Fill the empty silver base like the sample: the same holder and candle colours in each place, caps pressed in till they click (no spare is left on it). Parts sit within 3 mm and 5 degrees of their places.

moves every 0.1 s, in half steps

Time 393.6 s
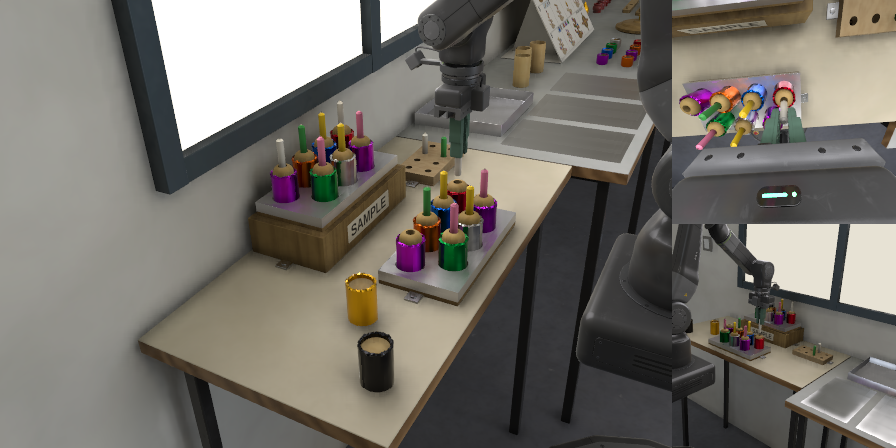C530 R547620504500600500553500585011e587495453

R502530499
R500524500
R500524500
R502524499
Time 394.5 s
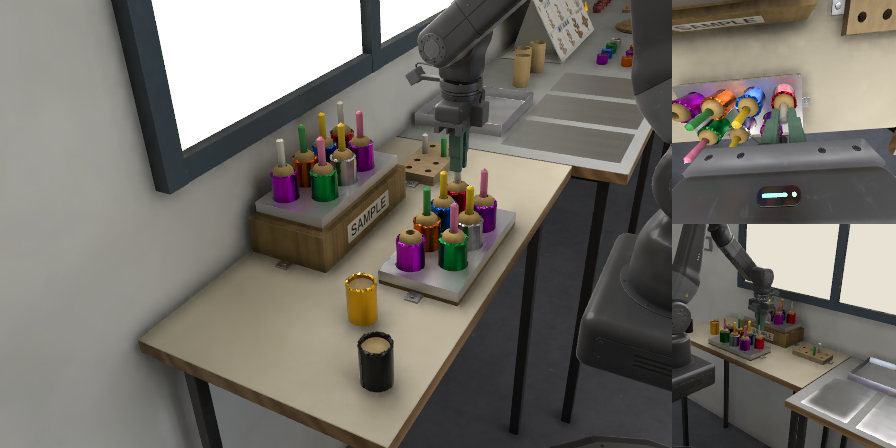C530 R547626504500600500553500585011e583497457

R502502499
R502500499
hold
hold
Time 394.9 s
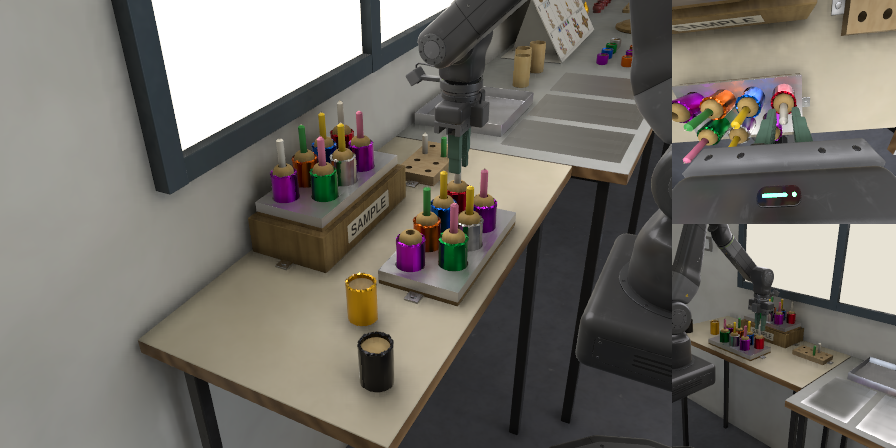C530 R547626505500600500553500585022e583497457

hold
hold
R499474498
R499450503500500500505
R499438528
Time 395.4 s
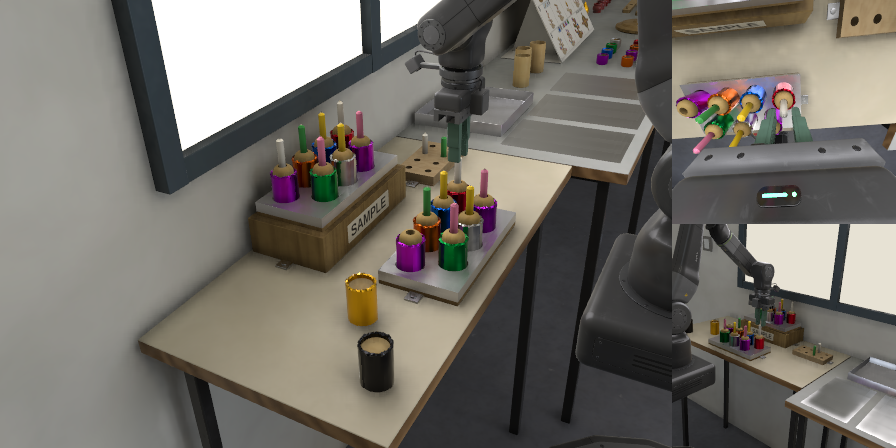C530 R547619505500600500553500585022e586495454

R497446556
R492474584
R490504597
R490524603
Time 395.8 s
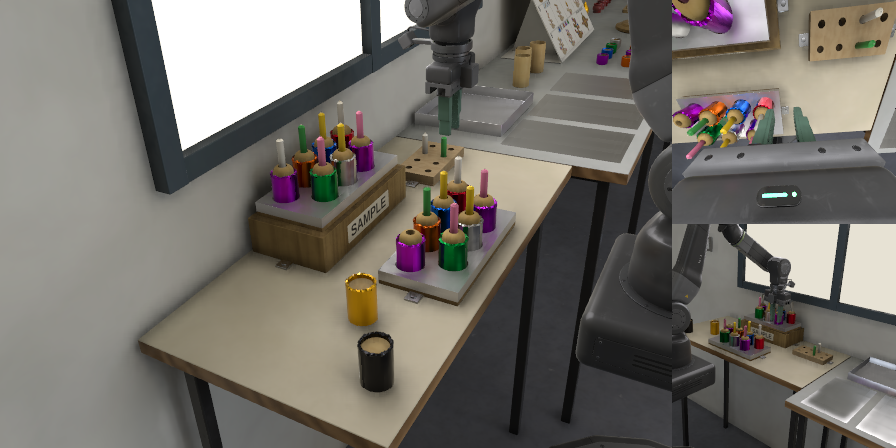C530 R545615524500600500553500585027e585497461

R489532601
R489534601
R491534601
R491534599
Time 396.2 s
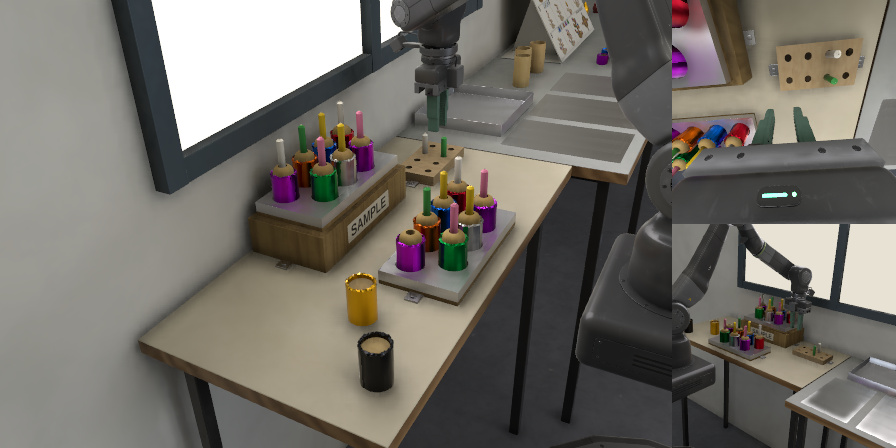C530 R543623546500600499553501585027e576507478

R491534599
R491532599
R491532594
R493526575
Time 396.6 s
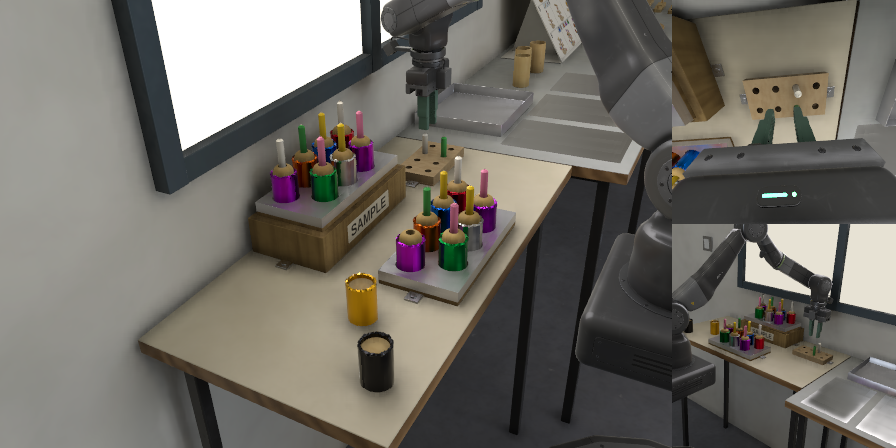C530 R541630567500600499553501585027e571519494

R496518554
R499506526
R500500506
hold
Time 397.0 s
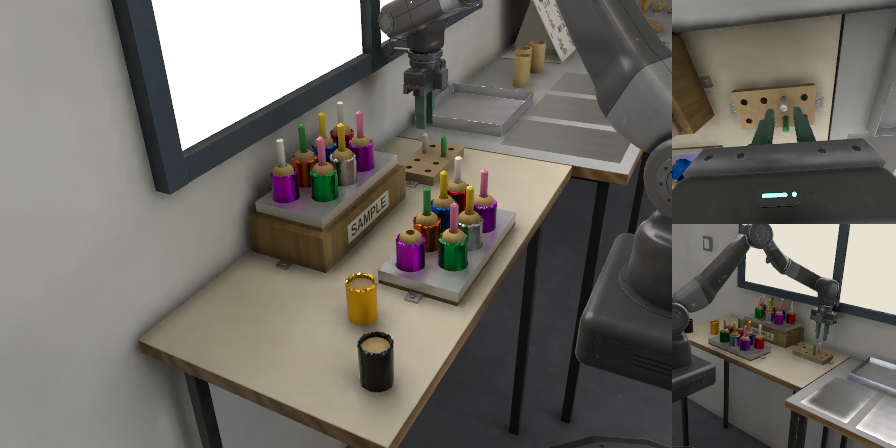C530 R541632573500600500553500585027e570525499

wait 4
R499498496
hold
hold
hold
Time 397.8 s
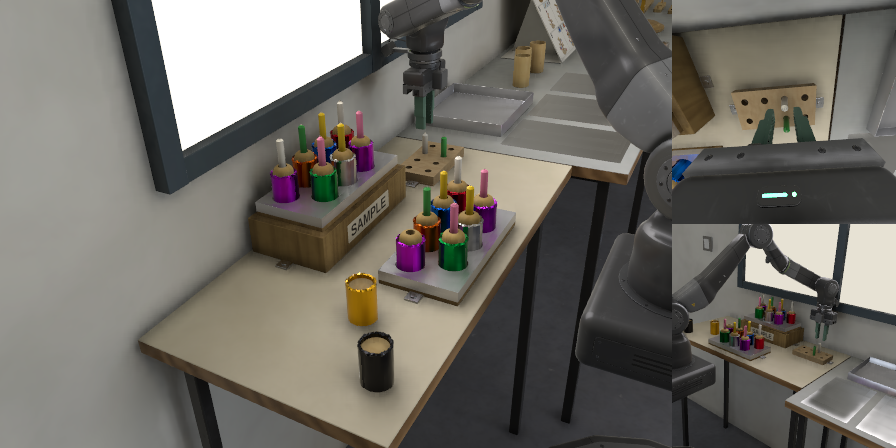C530 R540632573500600500553500585027e570524499

R501520497
R503542497
R503548497
R501538497
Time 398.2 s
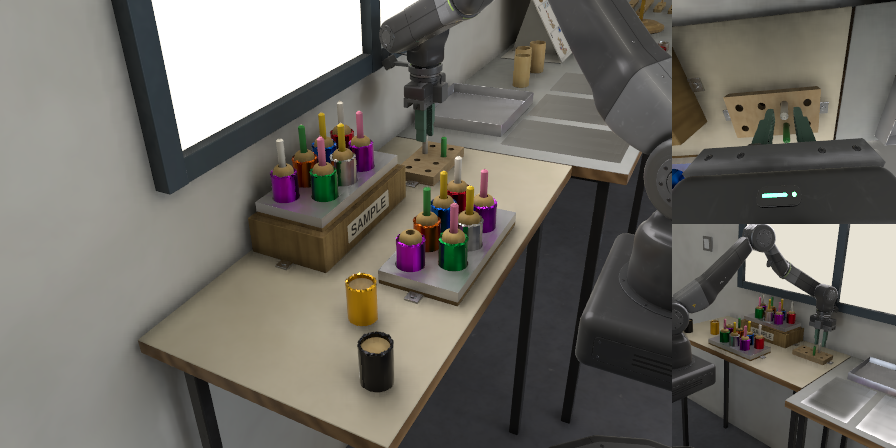C530 R541640573500600500553500585027e568527501

R501522497
hold
hold
R501496497500500500480
hold
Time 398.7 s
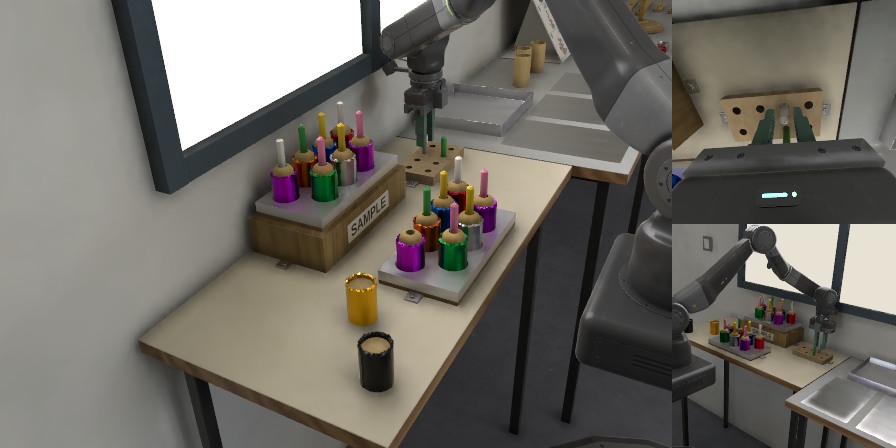C530 R541642573500600500553500585027e568529502

R499498498
hold
hold
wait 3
R501474497
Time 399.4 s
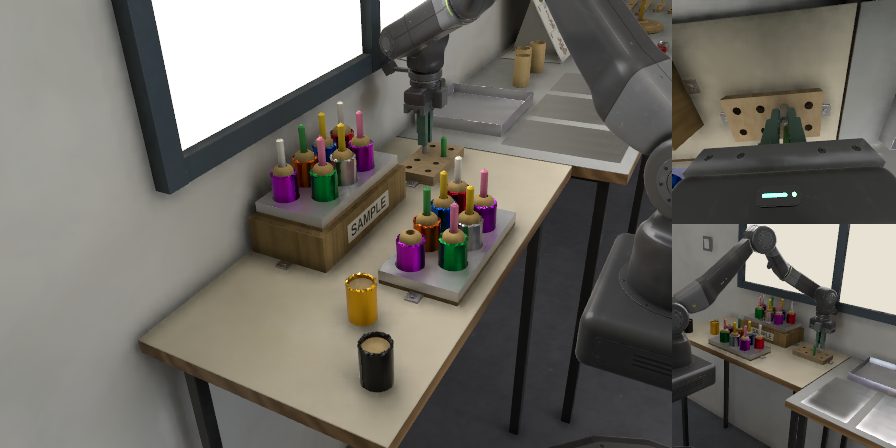C530 R541642572500600500553500585011e568529502

R499448492
R496434465
R491436433
R485446410
